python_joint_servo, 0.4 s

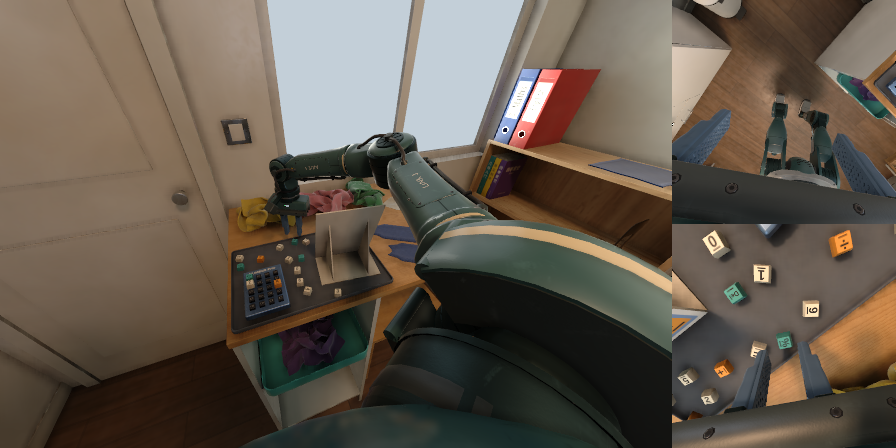R joints 96 46 -115 61 -76 74 -111, 566 -392 61, 0 0 -100, 83 56 0, 30. L joints 138 42 -109 106 -53 95 -120, 380 170 335, 0 0 -100, 0 -100 0, 110. Torso joints 455. Base. Head -48 36. Camera 88 -65 498, 54 -60 -59, -74 -67 0
right.servo_j([1.682, 0.796, -2.012, 1.072, -1.320, 1.294, -1.942])
right.gripper.move(0.030)
left.servo_j([2.403, 0.729, -1.898, 1.857, -0.925, 1.655, -2.088])
left.gripper.move(0.110)
torso.move(0.455)
base.move(0.000, 0.000, 0.000)
head.move(-0.837, 0.630)

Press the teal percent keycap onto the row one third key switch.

right.servo_j([1.612, 0.781, -2.013, 1.051, -1.336, 1.226, -1.941])
right.gripper.move(0.022)
left.servo_j([2.404, 0.729, -1.898, 1.859, -0.924, 1.655, -2.088])
